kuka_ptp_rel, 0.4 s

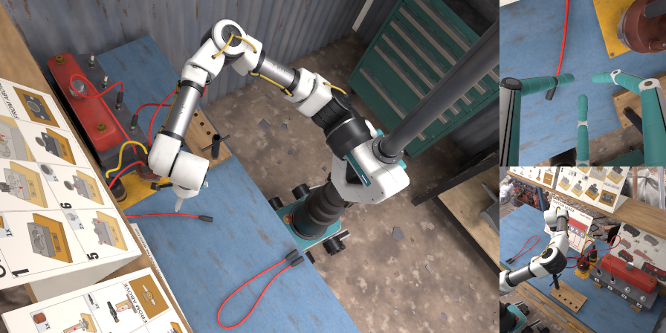R joints 130 39 -119 93 -73 90 0, 552 -200 150, 2 -18 -98, -70 -71 11, 30, tips 0 -21 199, 19 11 199, -19 11 199. Torso joints 275. Camera 664 140 1218, -29 -28 -91, -87 47 13

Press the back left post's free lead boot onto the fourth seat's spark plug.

PTP_REL {A1 -6.14, A2 2.11, A3 1.92, A4 -4.08, A5 9.94, A6 -1.61, A7 -9.44}
